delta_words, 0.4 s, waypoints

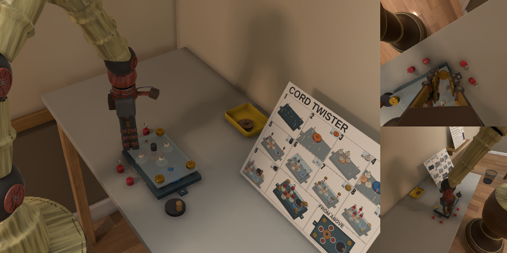R -183 967 1111, 1 100 1, -11 -1 99, 25. Base. Camera 1034, -1 64 77, 100 1 0

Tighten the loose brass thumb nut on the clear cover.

R left 2 down 1 cw 49 tipleft 1 close 25 B500500500
